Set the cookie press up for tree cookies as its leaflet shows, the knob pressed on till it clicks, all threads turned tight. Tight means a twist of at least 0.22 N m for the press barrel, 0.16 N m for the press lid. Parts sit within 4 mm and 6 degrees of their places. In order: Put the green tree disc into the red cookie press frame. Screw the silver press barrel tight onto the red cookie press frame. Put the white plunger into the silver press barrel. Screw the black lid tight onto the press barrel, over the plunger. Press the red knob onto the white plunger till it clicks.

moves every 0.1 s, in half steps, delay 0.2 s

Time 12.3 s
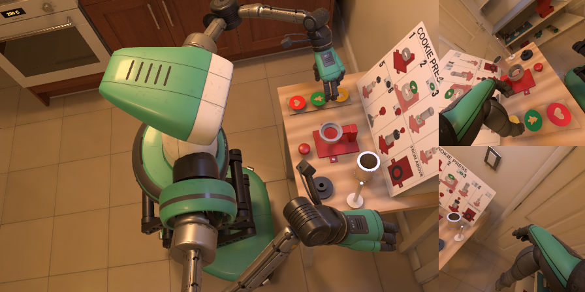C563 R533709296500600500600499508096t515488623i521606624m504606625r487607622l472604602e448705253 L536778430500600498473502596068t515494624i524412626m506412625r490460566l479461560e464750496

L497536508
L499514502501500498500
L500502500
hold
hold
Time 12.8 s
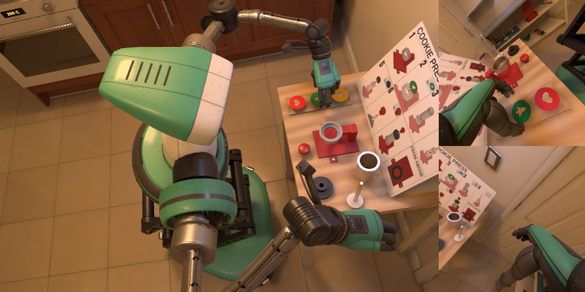C563 R533709296501600500600499508096t515488623i521606624m504606625r487607622l472604602e448705253 L535790432501600498483502599068t515495624i524412626m506412625r490460566l479461560e462754496

L495514504
L491526505
L492528504
L497522500502500501500t500497500i500502500m500503500
L500514500t500495500i500504500m500505500
L500506500t500495500i500504500
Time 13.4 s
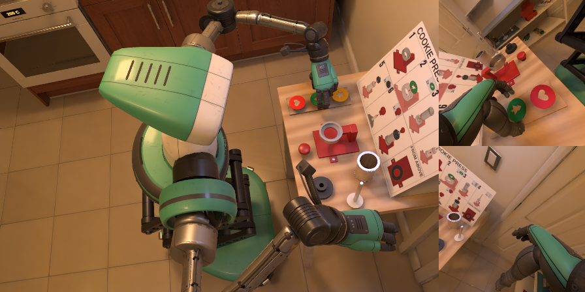C563 R533709296500600500600499508096t515488623i521606624m504606625r487607622l472604602e448705253 L534795433500600499483501599068t515495624i524412626m506412625r490460566l479461560e460754497

Lt500495500i500504500m500505500
Lt500496500i500505500m500504500
L500500500t499500500i500500499m501500500
Lt500498500i500501500m500501500r500500499l500500499
Li500502500m500501500
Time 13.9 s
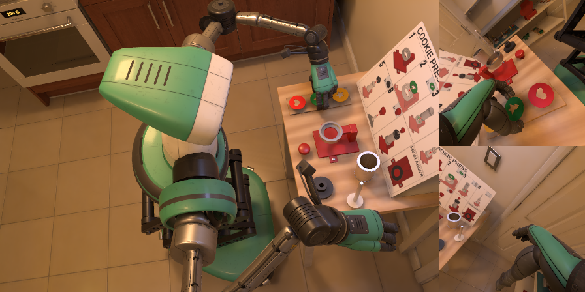C563 R533709296501600500600499508096t515488623i521606624m504606625r487607622l472604602e448705253 L534796433500600499483501599054t515488624i524418626m506419625r490460566l479461560e460755497

Li500502500
Li500502500r500500499
Lt500498500i500501500m500502500r500500498l501500499
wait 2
L500490500500498500500i500501500l500500499
L500480500500492500500t500498500
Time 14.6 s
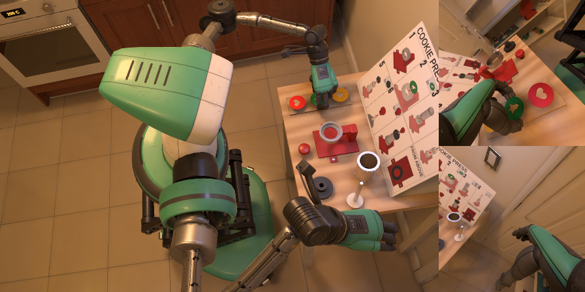C563 R533709296500600500600499508096t515488623i521606624m504606625r487607622l472604602e448705253 L534797433500600499483501599052t515487624i524420625m506420626r490460564l479461558e460755497

L500474497500480500500
L499470494500466500500
L499462484500444500500m500502500
L502458474500426500500
L503462467500418500500
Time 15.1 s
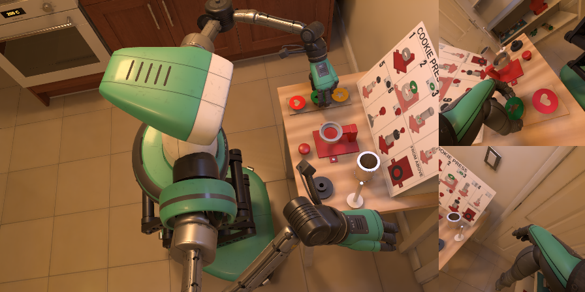C563 R533709296500600500600500508096t515488623i521606624m504606625r487607622l472604602e448705253 L534792432500600499469501595051t515487625i524421625m506420626r490460564l479461557e458752498

L502468464500414500500
L502472464500414500500
L502474464500412500500e553510480
L503476467500410500500e575518465
L504476465501410498500
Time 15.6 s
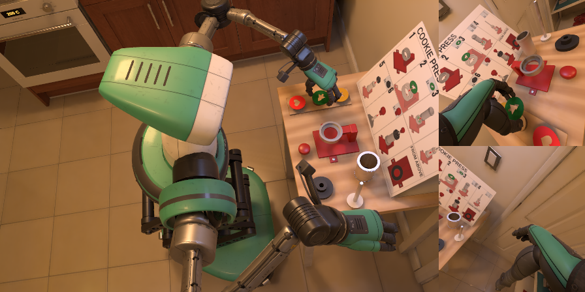C563 R533709296500600500600499508096t515488623i521606624m504606625r487607622l472604602e448705253 L534782424500600500412500548051t515487625i524421625m506420626r490460564l479461557e458750499

L502480464501412498500
L502482464502414501500e608508419
L502486468502426501500e592476427
L501488473503438502500e572428447
L500490477503444502500e557386456
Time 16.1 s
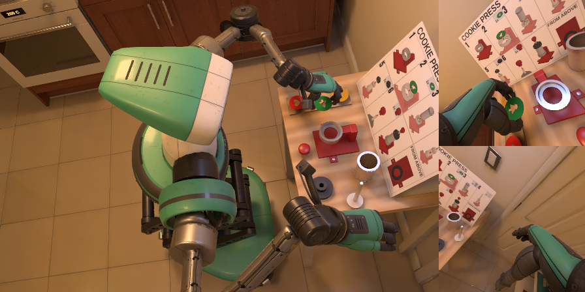C563 R533709296500600500600500508096t515488623i521606624m504606625r487607622l472604602e448705253 L535777415502600499405501468051t515487625i524421625m506420626r490460564l479461557e482754484

L502488474502434501500e551360441
L503486467500420500500e545360419
L505482461501412498500e537376397
L506486456501412498500e527408392
Re500500500 L505492451500416500500e521440395
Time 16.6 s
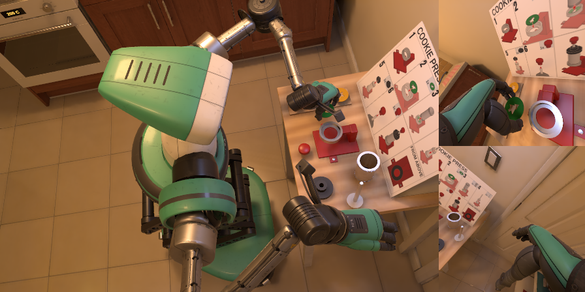C563 R533709296501600500600499508096t515488623i521606624m504606625r487607622l472604602e448705253 L536774407501600500442501419051t515487625i524421625m506420626r490460564l479461557e498725467

L502502448500422500500e510454402
L502512461500444500500e504468422
L501524476500470500500e502486451
L500520490497488500500e500494480
hold
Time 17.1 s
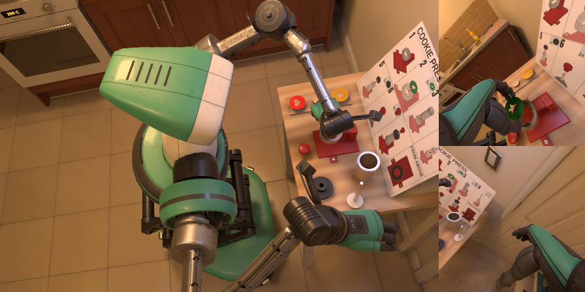C563 R533709296500600500600499508096t515488623i521606624m504606625r487607622l472604602e448705253 L537774394500600502513502401051t515487625i524421625m506420626r490460564l479461557e503708438

hold
hold
L504502498
L507508498e497492490
L507512498e498490483
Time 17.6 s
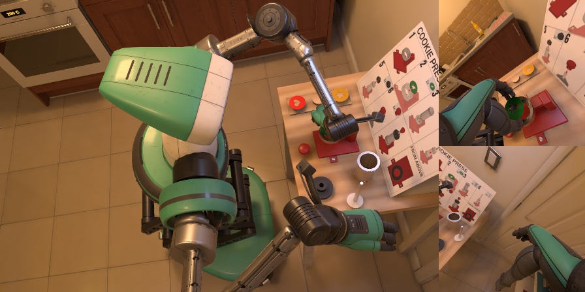C563 R533709296500600500600500508096t515488623i521606624m504606625r487607622l472604602e448705253 L537776393500600501516501401051t515487625i524421625m506420626r490460564l479461557e503708438

L504510498e498492486
L500508500t500499500m500501500
L499504502t500501500i500499500m500499500
Lt500502500i500498500m500498500
Lt500502500i500497500m500497500
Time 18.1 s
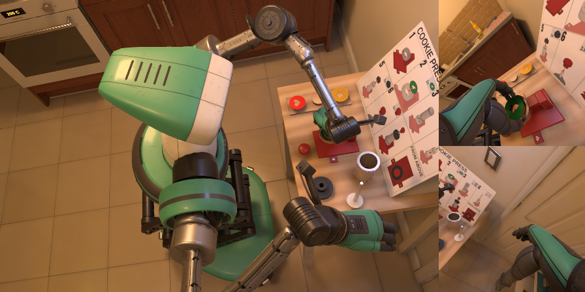C563 R533709296500600500600499508096t515488623i521606624m504606625r487607622l472604602e448705253 L538779393500600501515501401051t515487625i524421625m506420626r490460564l479461557e503706435

L500500500t500503500i500497500m500497500
Lt500503500i500496500m500496500r500500501l500500501
Lr500500502
L500496500t500502500l500500502
L501478498501506498500t500507500i500493500m500494500e490478493
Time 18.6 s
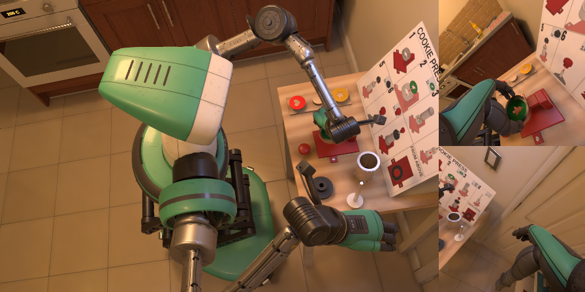C563 R533709296500600500600500508096t515488623i521606624m504606625r487607622l472604602e448705253 L539779393500600501515501401058t515490625i524417625m506416626r490460564l479461557e503707436

L506458492500514500500t500508500i500492500m500493500e481460485
L523450467500530500500e486470469
L542454439500546500500e493488457
L560468415500564500500e507516448
L570484403500574500500e521548453
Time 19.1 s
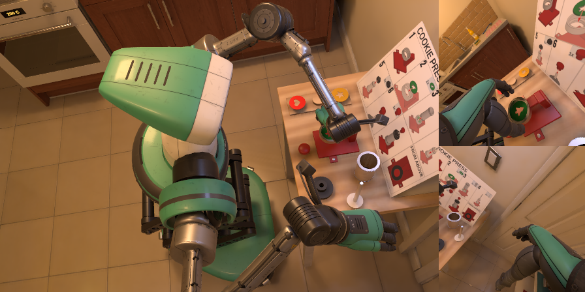C563 R533709296500600500600500508096t515488623i521606624m504606625r487607622l472604602e448705253 L541772390500600501503501400074t515498625i524408625m506409626r490460566l479461559e501701432

L569500404498568499500e526566457
Re498502499 L559514417498554499500e520566457
L541524443498534499500e514558468
L522524469498516499500e511546483
L508518486e505526494
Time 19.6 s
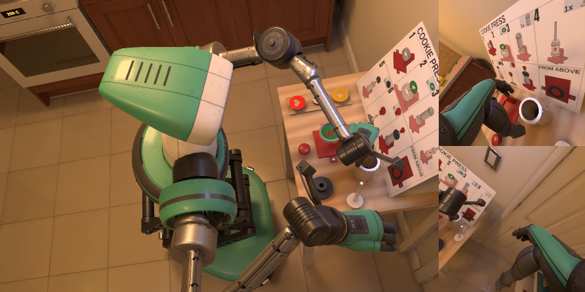C563 R533709296500600500600500508096t515488623i521606624m504606625r487607622l472604602e448705253 L558769367499600501448500415076t515499625i524408625m506408626r490460566l479461559e505713419

hold
hold
hold
L499514504e505514506
L500528507t500498500i500503500m500502500e509532515
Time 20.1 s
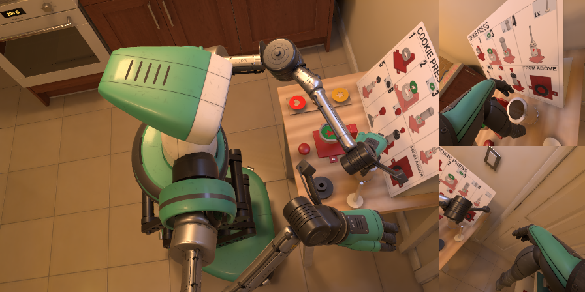C563 R533709296500600500600499508096t515488623i521606624m504606625r487607622l472604602e448705253 L561772362500600500442500419076t515499625i524408625m506408626r490460566l479461559e506719416

L500538507t500497500i500502500e510540513
L499538504t500491500i500505500m500504499r500499498l500500498e507538510
L499530502t500497500i500504500m500504500r500500501l500501500e504526505
L500520500498500499500t500493500i500509500m500509500l500500501e502516504
L500510500t500490500i500512500m500512500
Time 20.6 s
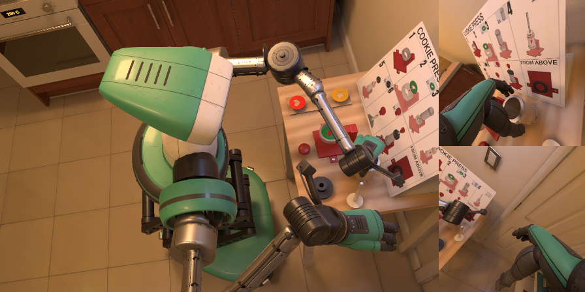C563 R533709296500600500600500508096t515488623i521606624m504606625r487607622l472604602e448705253 L561781364500600500442500418068t515494625i524411625m506411625r490460565l479461559e508727418

Lt500493500i500503500m500502499r500500499l501500500
Lt500501500i500501500m500501500r499500500
Lt500498500i500502500m500503500
Lt500489499i499508499m500508499r500500498l500500498
Lt501480497i499511499m500511498r500500497l500500497
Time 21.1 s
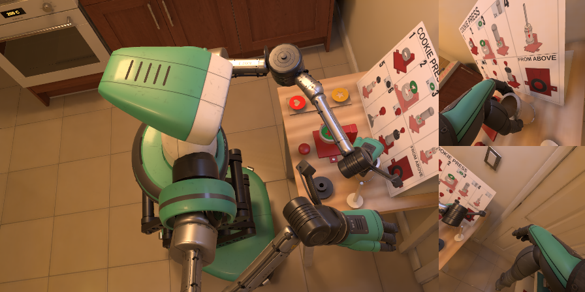C563 R533709296500600500600500508096t515488623i521606624m504606625r487607622l472604602e448705253 L561783363500600499442500418053t515488625i524420625m506420625r490460566l479461559e508728419

Lt501479496i499510498m500511497
Lt502478496i499512498m500513497r500500497l501499497
Lt501479496r500500497
Ll501499498
Lr500500497l500500498
hold
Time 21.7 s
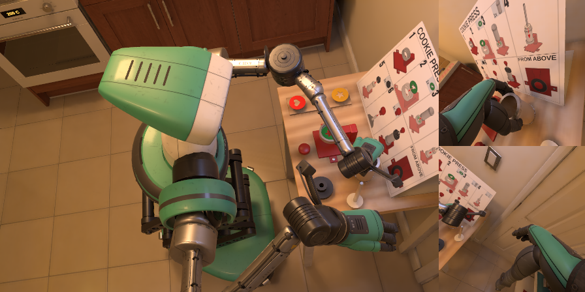C563 R533709296500600500600500508096t515488623i521606624m504606625r487607622l472604602e448705253 L561783363500600499442500418048t515485624i524423625m506421625r490460560l479460554e508728419

Lr500499497l500500498
L497498500
hold
Lr500499499l500499499
L500498500
hold
L500488500r499499499l500499499
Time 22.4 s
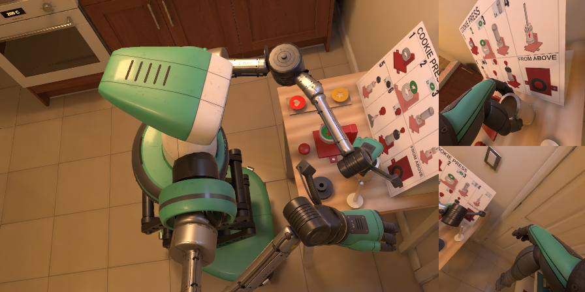C563 R533709296500600500600500508096t515488623i521606624m504606625r487607622l472604602e448705253 L561783364500600499442500418048t515485624i524423625m506421625r490459557l478459552e508728419

L500468500
L498446503500490500500
L494428508500470500500
L484422521500450500500e487452475
L472428539500436500500i499507499m500513497r500499499e477416484
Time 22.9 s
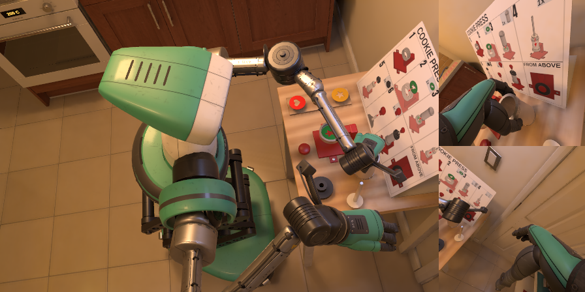C563 R533709296500600500600500508096t515488623i521606624m504606625r487607622l472604602e448705253 L561772364500600499451500413047t515485624i524426625m506421625r490458556l478458551e508725417

Re500500500 L462438556501426498500e468402493
L454446566501418498500e463406499
L449456572500416500500t500482497i500504500e465420513
L449464577499416502500t500483497e470434532
L447480575500426503500t500484498m500512497e479452547
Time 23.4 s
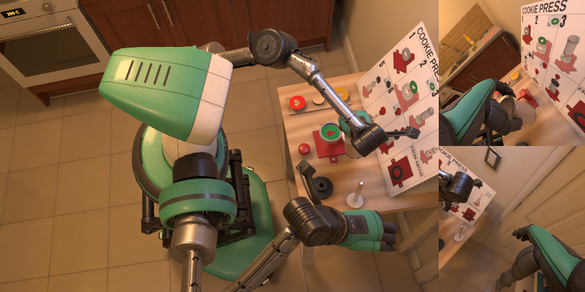C563 R533709296500600500600500508096t515488623i521606624m504606625r487607622l472604602e448705253 L551758376502600500509500400045t516484624i523427625m506421625r490457556l478458551e501706415

L451500571500442503500t500486498i499503500m500510498e476454544
L464516553500462503500t500488498i499502499m500509498e470456520
L480524530500480500500t499490499i500501500m500508499e479472501
L491522511502492501500t499491499i500500499m500507498e492492497
L498510503t499490499i500501500m500509498
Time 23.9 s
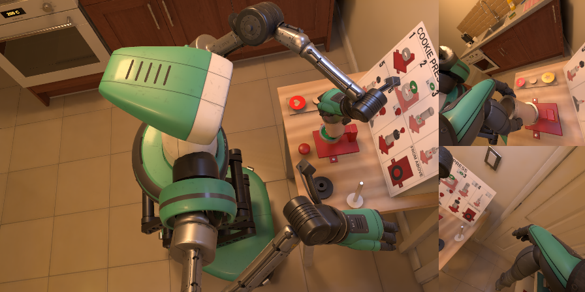C563 R533709297500600500600500508096t515488623i521606624m504606625r487607622l472604602e448705253 L539757393501600500558500419046t515485624i523426625m506421625r490457556l478458551e494691424

L499502502
Lt500486498i500503500m500511497
Lt500484498i499504500m500512497
L502498501499500502500t500483497i499505499m500513497
L503500502498500506500t500484497
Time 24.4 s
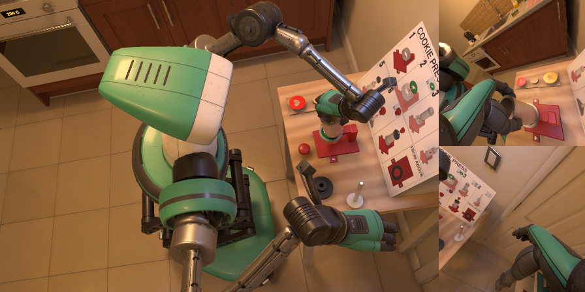C563 R533709296500600500600500508096t515488623i521606624m504606625r487607622l472604602e448705253 L538759394500600501560500420046t515485624i524426625m506421625r490457556l478458551e493690424

L503502502497500510500t500486498i500504500m500511498e515520509
L505502504497500510500t500488498i500502500m500510498
L505502504497500510500t500489499m500509498e518524509
L503502502497500510500t500490499i500501500m500509498
L503502502497500510500t500492499m500508498
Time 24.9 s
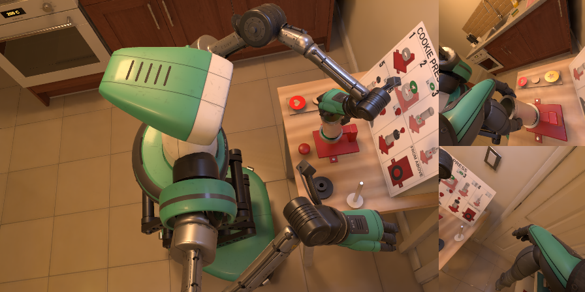C563 R533709296500600500600499508096t515488623i521606624m504606625r487607622l472604602e448705253 L539760394492600498560503420046t515485624i524427625m506421626r490457556l478458551e496694426

L506500502497500510500t500492499i499500500r500500501e506510489
L504502501498500509500t499493500i499500500l501500501
L500506500t499492499
L499510502t500490499i500502500m500509498
L499510502t500487499m500510498e507508508
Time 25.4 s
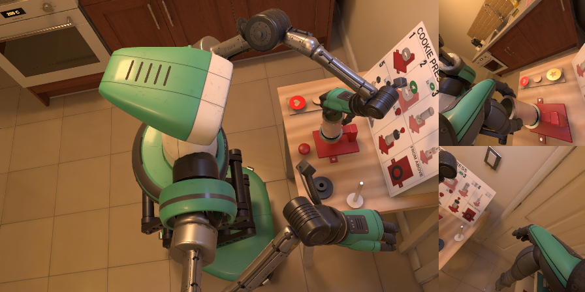C563 R533709296501600500600499508096t515488623i521606624m504606625r487607622l472604602e448705253 L540761395484599496559506420047t515486625i523426625m506421626r490457556l478458551e498697424

L500510500t500487498i500503499e507512510
L500510500t500488498r500499499l500500499e508512506
L500498500t499490499i500501500m500508499
Lm500508498
L499498502m500508498
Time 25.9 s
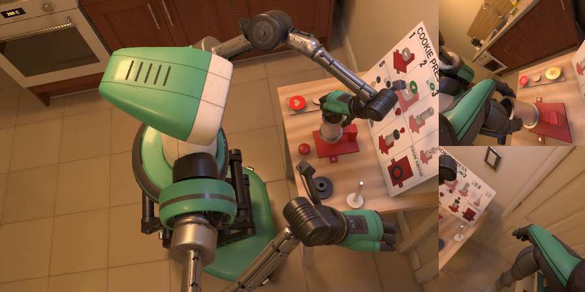C563 R533709296500600500600500508096t515488623i521606624m504606625r487607622l472604602e448705253 L540763394484599496559506420046t515486624i523428625m506422625r490457556l478458551e500700426

Lt500490499m500509498
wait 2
L500498500500502500500
L500498500500516500500t500492500i500499500m500507499l500500501
L500500497500536500500t500493500m500506499r500501501
L500500493500568500500t500494500r500501502l501501502e497492508
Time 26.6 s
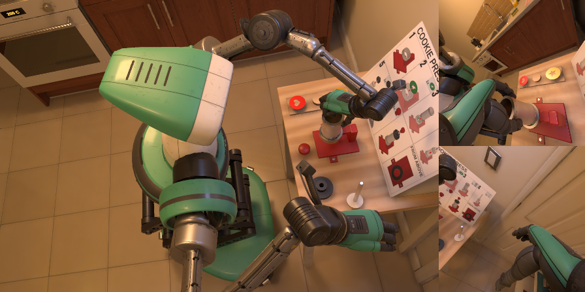C563 R533709296500600500600500508096t515488623i521606624m504606625r487607622l472604602e448705253 L540763395485599496558506419046t515486624i524427625m506422626r490457556l478458551e499699426

L501500488500596500500t500494499i500501499r500501503l501501502
L500498487500608500500t500495499l501501502
L496498489502610501500i500501500r500501502l500501502e474462533
L495498491502612501500t500491499i500502500m500507498e477470550
L493498490500610500500t500485498i500505499m500509497r500500499l501500500e476476567
